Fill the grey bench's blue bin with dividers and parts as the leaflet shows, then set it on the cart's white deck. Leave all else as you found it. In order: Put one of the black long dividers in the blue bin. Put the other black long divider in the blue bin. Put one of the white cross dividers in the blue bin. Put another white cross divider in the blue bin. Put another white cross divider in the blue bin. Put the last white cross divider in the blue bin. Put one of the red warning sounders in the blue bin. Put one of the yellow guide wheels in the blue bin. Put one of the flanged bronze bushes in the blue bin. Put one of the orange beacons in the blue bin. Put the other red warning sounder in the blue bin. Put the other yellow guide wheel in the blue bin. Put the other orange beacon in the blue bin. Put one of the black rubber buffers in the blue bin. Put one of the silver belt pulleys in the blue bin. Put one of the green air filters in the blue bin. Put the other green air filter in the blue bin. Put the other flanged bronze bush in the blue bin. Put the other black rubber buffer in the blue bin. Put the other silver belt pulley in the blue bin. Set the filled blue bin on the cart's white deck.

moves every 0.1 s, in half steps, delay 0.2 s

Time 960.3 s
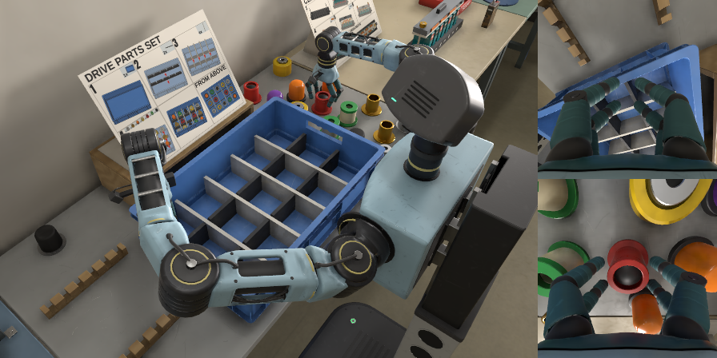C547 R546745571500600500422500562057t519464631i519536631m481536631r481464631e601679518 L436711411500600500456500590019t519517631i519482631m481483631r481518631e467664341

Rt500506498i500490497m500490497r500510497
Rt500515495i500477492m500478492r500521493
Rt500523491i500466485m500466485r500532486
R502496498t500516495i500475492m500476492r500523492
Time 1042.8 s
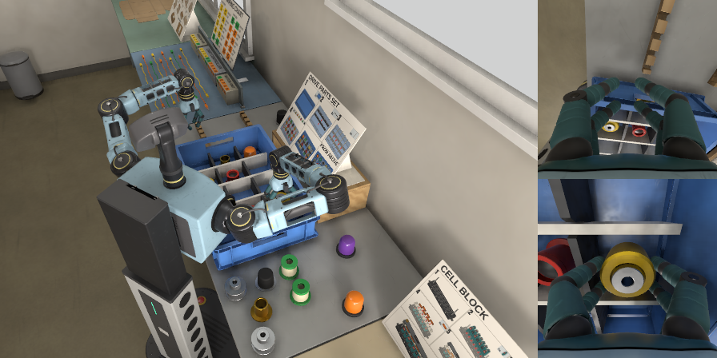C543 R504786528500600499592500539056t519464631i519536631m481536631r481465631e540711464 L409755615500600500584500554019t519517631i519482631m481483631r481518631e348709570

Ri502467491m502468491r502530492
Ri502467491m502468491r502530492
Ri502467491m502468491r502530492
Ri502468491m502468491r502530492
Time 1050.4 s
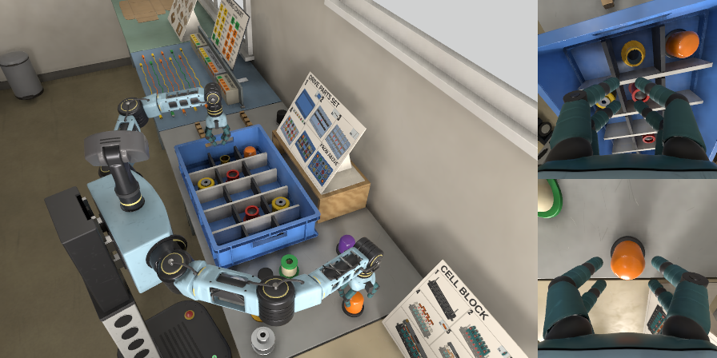C543 R561782422500600500593500538062t518461631i519539631m481539631r481460631e497717381 L441755587500600500599500516019t519517631i519482631m481483631r481518631e366709571

hold
R497506499
R497500499
hold
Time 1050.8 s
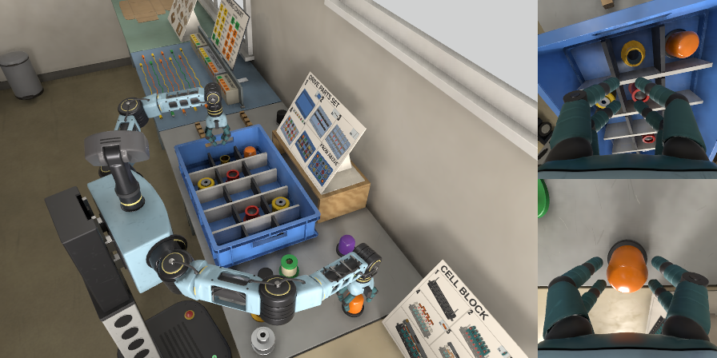C543 R561788422500600500593500538062t518461631i519539631m481539631r481460631e497718382 L441755587500600500599500516019t519517631i519482631m481483631r481518631e366709571

hold
R497500499t500512500i500488500m500488500r500512500
R497502499
Rt500512500i500488500m500488500r500512500
Rt500501500i500498500m500498500r500502500
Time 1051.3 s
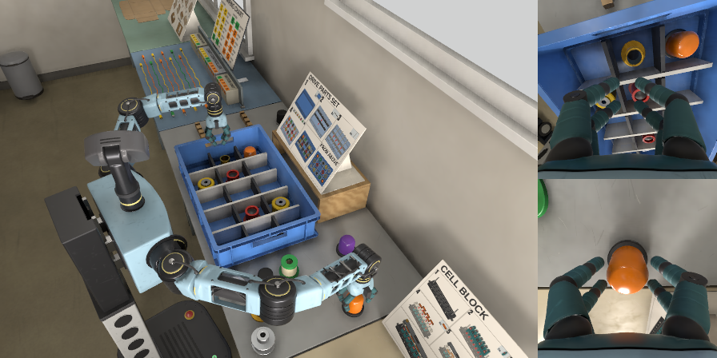C543 R561788422500600500593500538048t518469631i519533631m481532631r481467631e497718382 L441755587500600500599500516019t519517631i519482631m481483631r481518631e366709571

Rt500509498i500486497m500487497r500513497
Rt500517495i500474492m500474492r500525492
Rt500523492i500465486m500466486r500533487
R499496498
R497484499i500467487
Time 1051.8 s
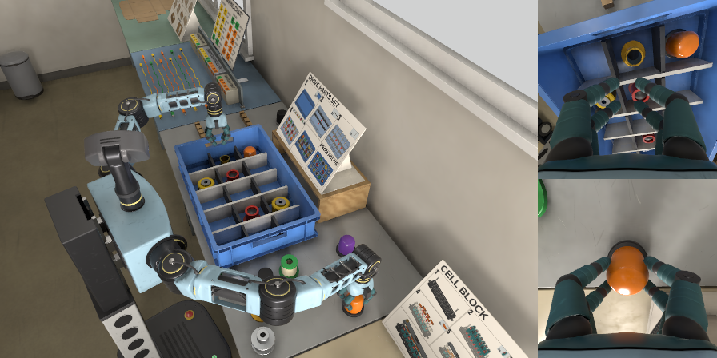C543 R561789422500600500593500538040t519473630i519528631m481527631r481473631e497718382 L441755587500600500599500516019t519517631i519482631m481483631r481518631e366709571

R494468501r500530488
R473446513
R448430526
R422424541
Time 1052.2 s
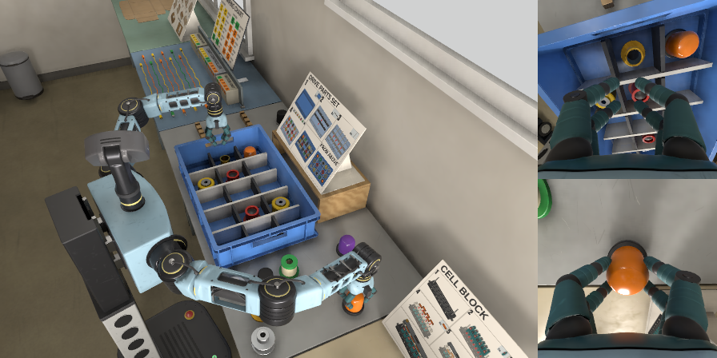C543 R560784423500600500593500538039t519473630i519528631m481527631r481474631e497717380 L441755587500600500599500516019t519517631i519482631m481483631r481518631e366709571

R405426548
R395432554
R391438556e489480483
R388442558e491476491
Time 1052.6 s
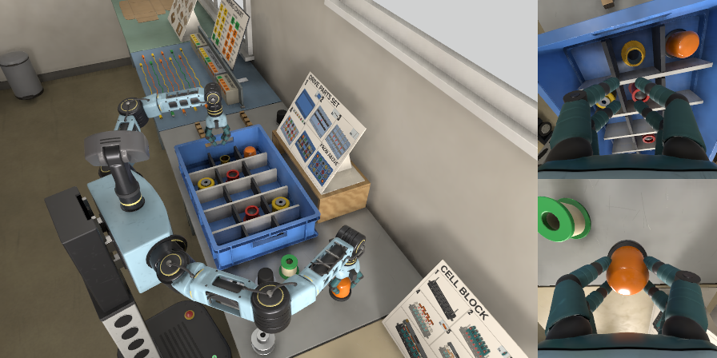C543 R546772431501600500593499538039t519473630i519528631m481527631r481474631e493714374 L441755587500600500599500516019t519517631i519482631m481483631r481518631e366709571

R386446559
R386450559
R384452560
R384456560
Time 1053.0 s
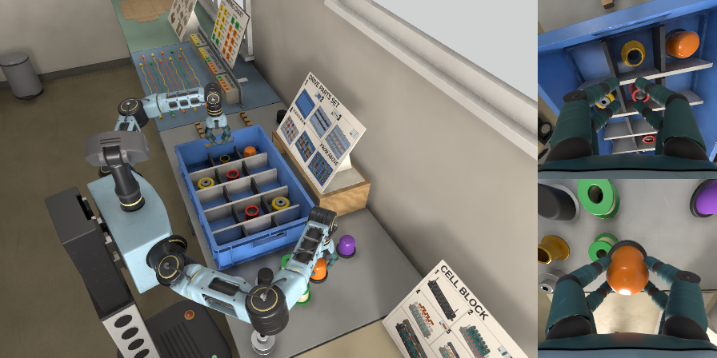C543 R529763440501600500593499538039t519473630i519528631m481527631r481474631e492711372 L441755587500600500599500516019t519517631i519482631m481483631r481518631e367710571

R383458561
R383460561
R383462561e511460549
R383464561e510456554
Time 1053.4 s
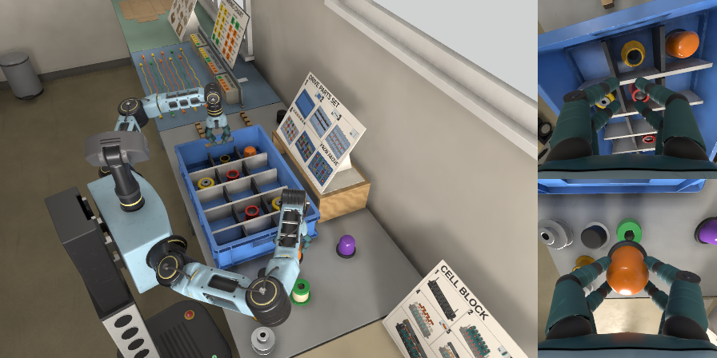C543 R507755452501600500593499538039t519473630i519528631m481527631r481474631e493706377 L441755587500600500599500516019t519517631i519482631m481483631r481518631e367710571

R381466562e508452564
R381472562e506454572
R380478564e503454583
R380490564e499458590
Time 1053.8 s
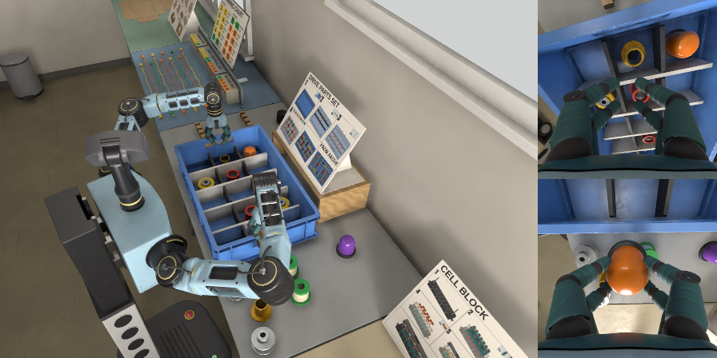C543 R489749462501600500593499538039t519473630i519528631m481527631r481474631e494700384 L441755587500600500599500516019t519517631i519482631m481483631r481518631e367709571

R381506562e496464596
R393536555e497480593
R411562545e498496586
R440580529e504514564
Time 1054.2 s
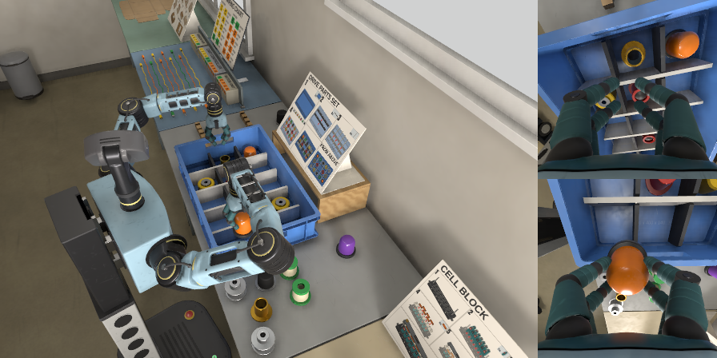C543 R466750475501600499593499538039t519473630i519528631m481527631r481474631e494691404 L441755587500600500599500516019t519517631i519482631m481483631r481518631e367709571

R467584511e509524541
R487568501e511524519
R496546497e508518510
R498524497
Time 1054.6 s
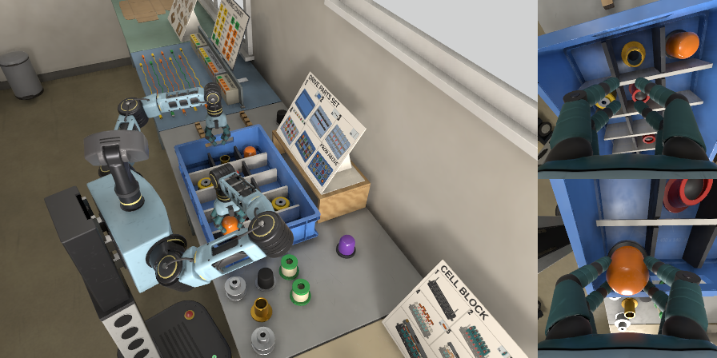C543 R459763479501600499593500538039t519473630i519528631m481527631r481474631e495694413 L441755587500600500599500516019t519517631i519482631m481483631r481518631e367709571

hold
hold
hold
R498514497
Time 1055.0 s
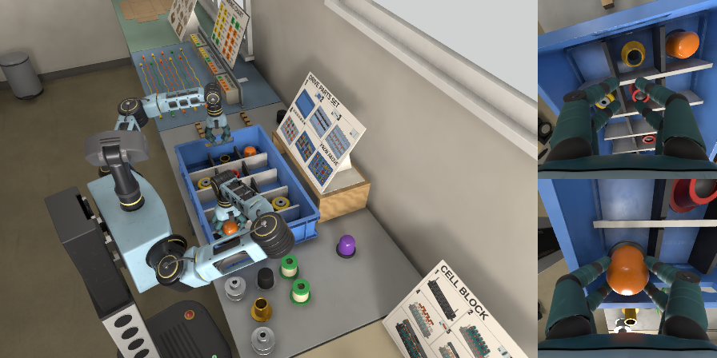C543 R459767479500600500593500538039t519473630i519528631m481527631r481474631e495695413 L441755587500600500599500516019t519517631i519482631m481483631r481518631e366709571

R498532497
R498558497
R498576497i501467486m501469487r501530488
R498580497
R498572497e505528522
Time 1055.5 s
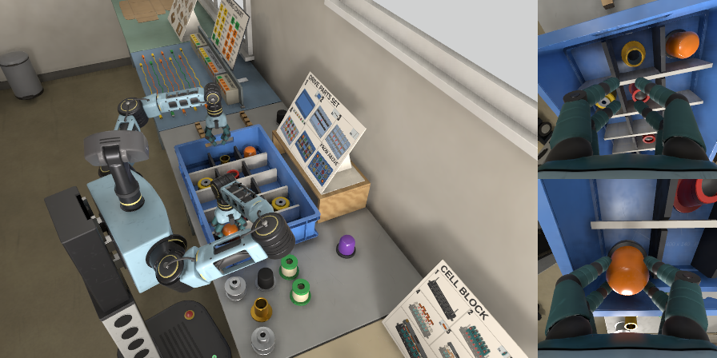C543 R459772478500600500593500538039t519473630i519528631m481527631r481474631e496697415 L441755587500600500599500516019t519517631i519482631m481483631r481518631e366709571

R498556497e504520516
R498540497e502514512
hold
R501508497
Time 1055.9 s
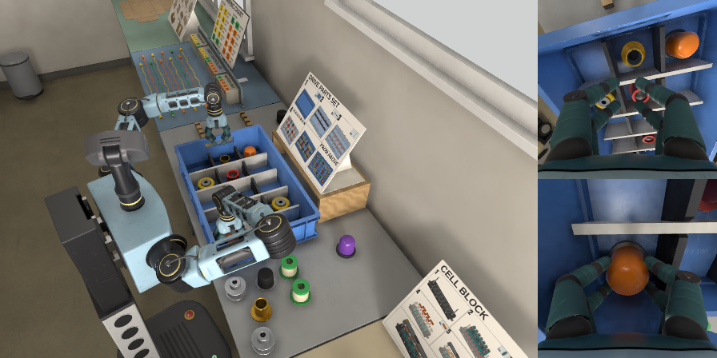C543 R459785478500600500593500538039t519473630i519528631m481527631r481474631e497702419 L441755587500600500599500516019t519517631i519482631m481483631r481518631e366709571

hold
hold
Rt499520494i501467487m501469487r501530488
Rt499516496i501474491m501476492r501523492
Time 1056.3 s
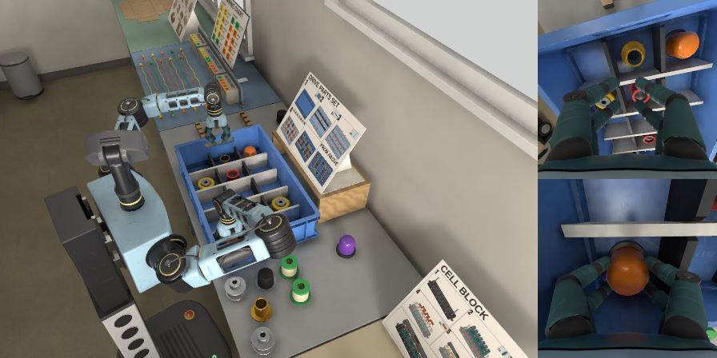C543 R459788478500600500593500538039t519473630i519528631m481527631r481474631e497703419 L441755587500600500599500516019t519517631i519482631m481483631r481518631e366709571

R498496497t500505499i500491498m500491498r500508498
Rt500499500i500501500m500501500r500499500
R499496498t500497500i500503500m500503500r500497500
Rt500495500i500505500m500505500r500495500
Rt500494500i500506500m500507500r500493500
Rt500494500
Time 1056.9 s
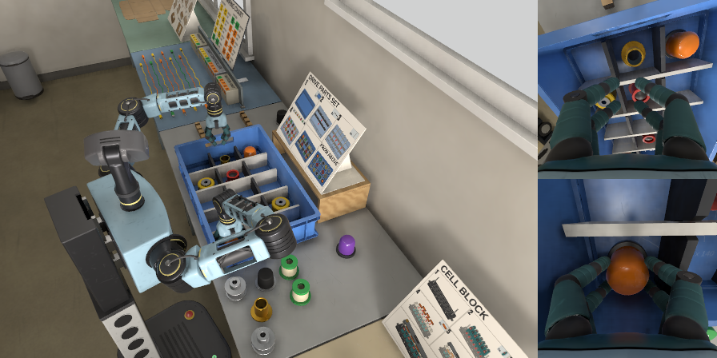C543 R459787478500600500593500538043t519471630i519530631m481529631r481471631e497703419 L441755587500600500599500516019t519517631i519482631m481483631r481518631e366709571

Rt500497500i500502500m500504500
R498496497m500501500r500499500 L499498498t500506500i500494500m500494500r500506500
R498484497t499500501 L491494509500494500500t500518500i500482500m500482500r500518500
R501468497 L480486522500488500500t500518500m500482500
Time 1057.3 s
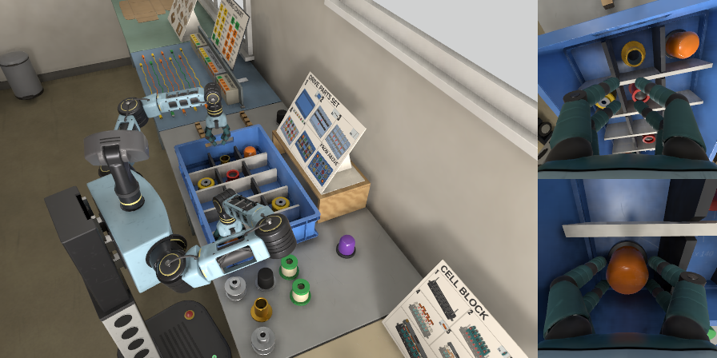C543 R459787478500600500593500538054t519465630i519535631m481535631r481465631e497703419 L441755587500600500599500516019t519517631i519482631m481483631r481518631e366709571

R505440497500496500500 L464474547500476500500
R513414495500494500500 L451466568500466500500
R527396487500490500500 L444472581500458500500
R541390479500488500500e494466435 L444484581501456502500
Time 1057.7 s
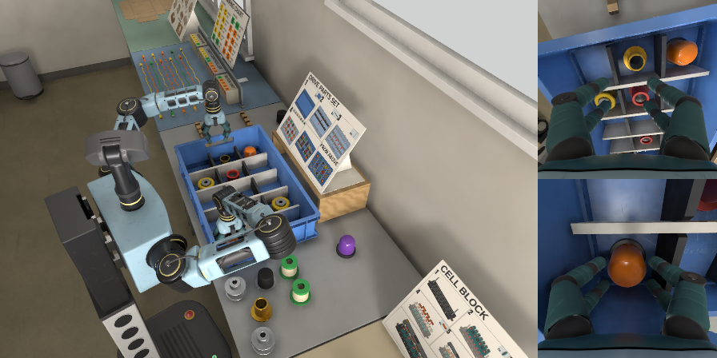C543 R459782478500600500592500538054t518465631i519535631m481535631r481465631e497701417 L438753591500600500597500522051t519534631i519467631m481467631r481533631e365709571

R558394465500486500500 L451502573503458501500
R569404450498486501500 L461518558503464501500
R579422436497486499500 L475528537503476501500
R586440425497486499500 L487528518501486502500
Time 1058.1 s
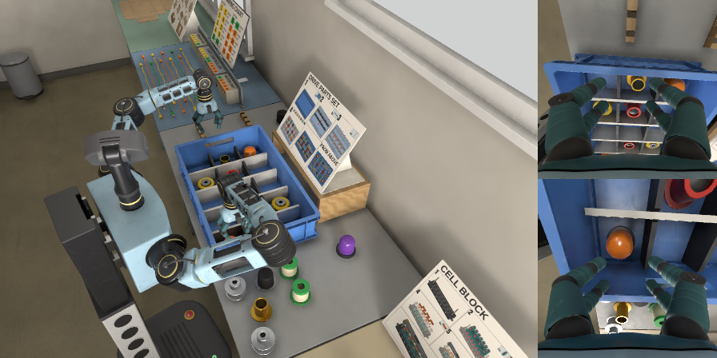C543 R467762475500600501589500545054t518465631i519535631m481535631r481465631e496695402 L428750607500600499587500549055t519536631i519465631m481465631r481535631e362710571

R591458417499486498500 L495518507
R589474414497488499500e482530407
R577494421497492499500
R562510434497494499500
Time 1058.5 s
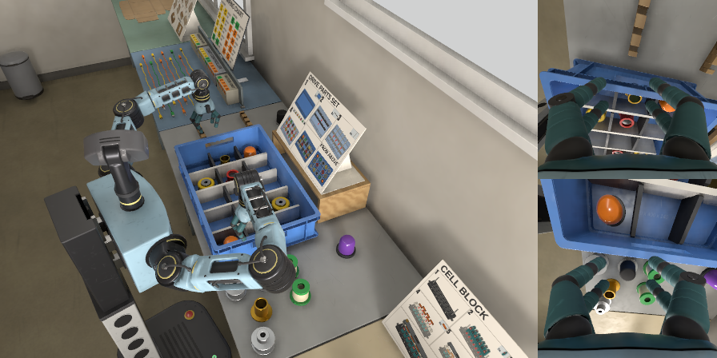C543 R480752464500600501585500552054t518465631i519535631m481535631r481465631e495698388 L426755611500600499583501556055t519536631i519465631m481465631r481535631e362711571

R540520457
R523524476
R509518488499498498500
hold
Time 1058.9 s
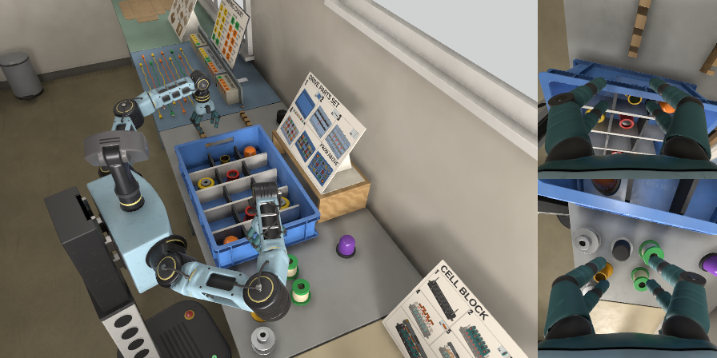C543 R491752452499600501583500556054t518465631i519535631m481535631r481465631e492704375 L426755611500600500583501556055t519536631i519465631m481465631r481535631e362711571

hold
R499500498 L498498497
hold
hold
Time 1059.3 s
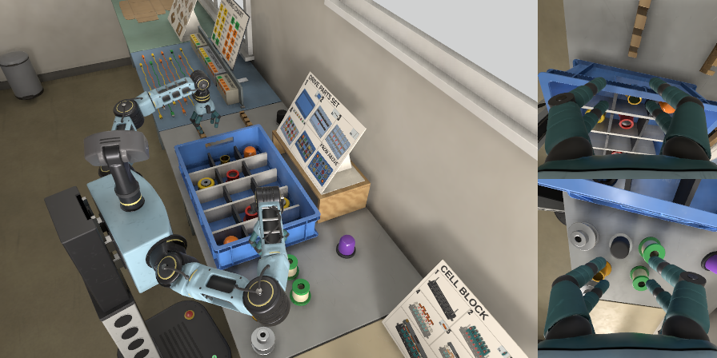C543 R493755451500600500582500557054t518465631i519535631m481535631r481465631e492705374 L426755611500600500583501556055t519536631i519465631m481465631r481535631e362711571

B501504496
B503512490
B506521482
B509530475
B511537469
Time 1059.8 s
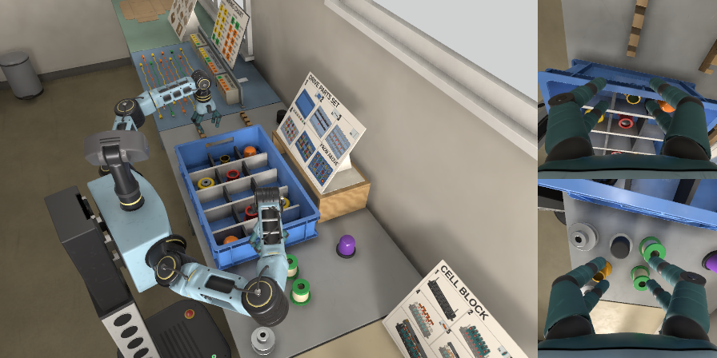C543 R492755451500600501584500555054t518465631i519535631m481535631r481465631e488705376 L428754613500600500584500555055t519536631i519465631m481465631r481535631e364711576

B513544463
B515550458
B517555453
B518558450
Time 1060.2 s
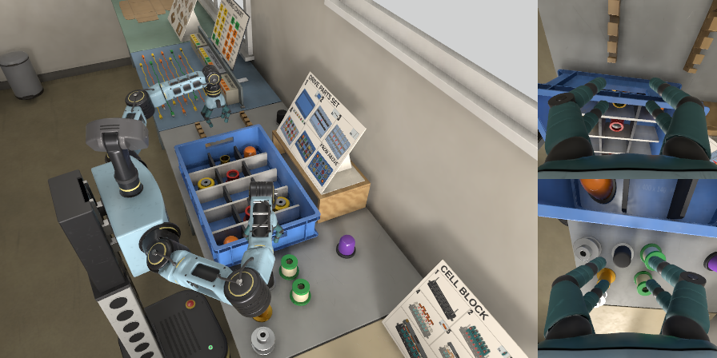C543 R487755458500600500589500546054t518465631i519535631m481535631r481465631e474705384 L440755625500600500589501546055t519536631i519465631m481465631r481535631e373711596

B519561448
B520564446
B521564445
B520563445
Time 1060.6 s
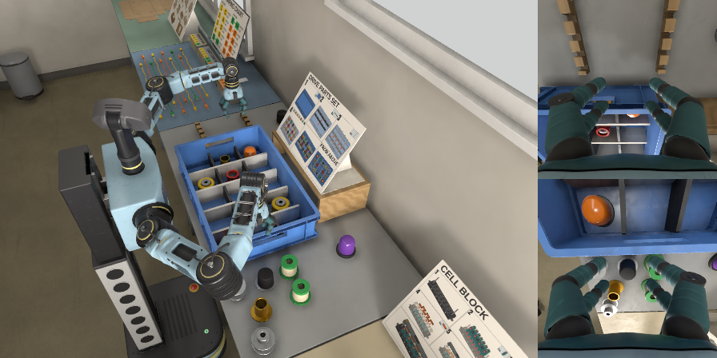C543 R480755469500600500595500532054t518465631i519535631m481535631r481465631e456705397 L460755641500600500595501532055t519536631i519465631m481465631r481535631e390711623

B519562447
B519559450
B518555453
B515550457
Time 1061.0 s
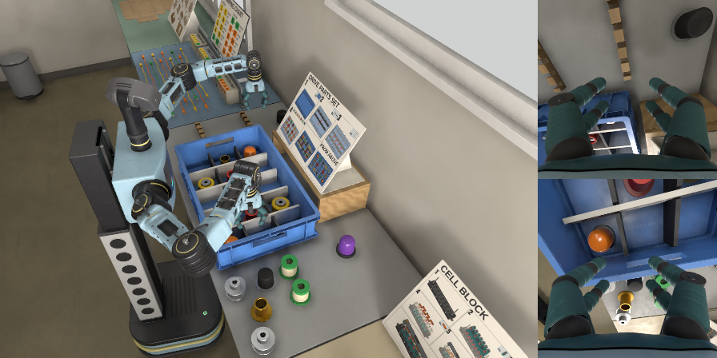C543 R476755481500600500599500516054t518465631i519535631m481535631r481465631e440705414 L484755654499600500599501515055t519536631i519465631m481465631r481535631e411711648

B513544462
B511537468
B509530475
B506522482
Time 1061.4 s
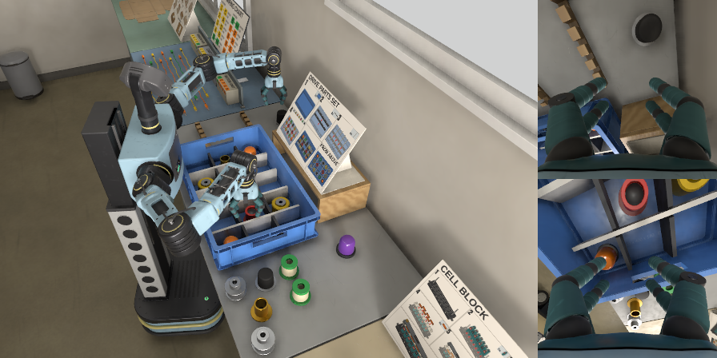C543 R473755490500600500600500503054t518465631i519535631m481535631r481465631e430706427 L503755662499600500600501503055t519536631i519465631m481465631r481535631e429711663

B503513489
hold
hold
hold
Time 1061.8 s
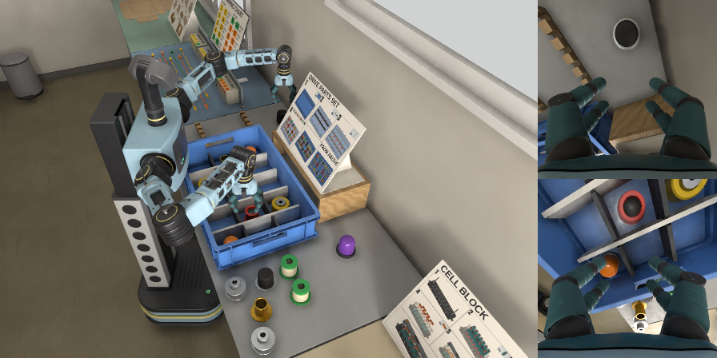C543 R473755494500600500600500499054t518465631i519535631m481535631r481465631e427706432 L511755664499600500600501498055t519536631i519465631m481465631r481535631e435711667

hold
hold
hold
hold
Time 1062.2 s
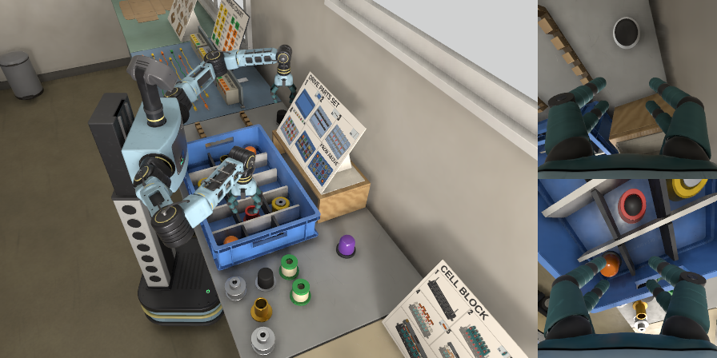C543 R473755493500600500600500499054t518465631i519535631m481535631r481465631e428705432 L510755663500600500600500498055t519536631i519465631m481465631r481535631e435711667

hold
L498508508500496500500
L497520524500488500500
L496542550500478500500
